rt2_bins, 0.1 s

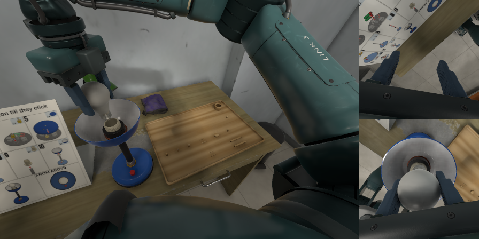R 405 48 311, 1 0 -100, 78 -63 1, 55. L 381 361 300, 1 0 -100, -86 -52 -1, 64. Base. Head -22 45. Camera 105 -30 501, 66 -26 -71, -37 -93 0

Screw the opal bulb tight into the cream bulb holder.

0 127 127 127 128 127 141 139 128 128 128 128 128 128 107 128 128 128 128 128
